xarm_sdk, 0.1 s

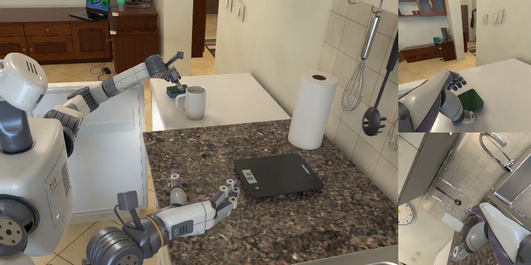R 488 -184 1114, 23 97 5, 97 -23 0, 96, tips 15 -12 123, 21 106 124, 4 106 125, -13 107 122, -28 104 102. L 430 733 907, 52 26 -82, 21 -96 -17, 72, tips 15 -3 125, 22 -89 125, 4 -90 125, -13 -88 122, -27 -93 108. Base. Camera 442 -740 1565, 5 85 -53, 100 -3 5
right.set_servo_cartesian([488.1, -184.0, 1113.6, -4.0, -87.4, -99.3])
right.set_gripper_position(850)
right.move_thumb(14.9, -12.0, 123.1)
right.move_index(21.1, 105.7, 124.2)
right.move_middle(3.9, 106.3, 125.3)
right.move_ring(-12.6, 106.7, 121.6)
right.move_little(-28.1, 104.4, 102.2)
left.set_servo_cartesian([429.5, 733.1, 906.7, -168.4, -33.6, 6.1])
left.set_gripper_position(637)
left.move_thumb(15.1, -2.6, 124.6)
left.move_index(22.0, -89.4, 125.3)
left.move_middle(3.7, -89.7, 125.5)
left.move_ring(-12.8, -88.0, 122.3)
left.move_little(-27.3, -92.7, 107.7)
base.move(0.0, 0.0, 0.0)

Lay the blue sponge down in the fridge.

right.set_servo_cartesian([488.2, -184.0, 1113.5, -4.1, -87.4, -99.2])
left.set_servo_cartesian([390.8, 724.9, 929.6, -168.4, -33.5, 6.1])
left.set_gripper_position(798)
left.move_thumb(15.6, 6.0, 124.9)
left.move_index(21.0, -99.4, 125.3)
left.move_middle(3.7, -99.2, 125.8)
left.move_ring(-12.8, -100.0, 121.3)
left.move_little(-27.2, -100.6, 104.1)
base.move(0.0, 0.2, 0.0)
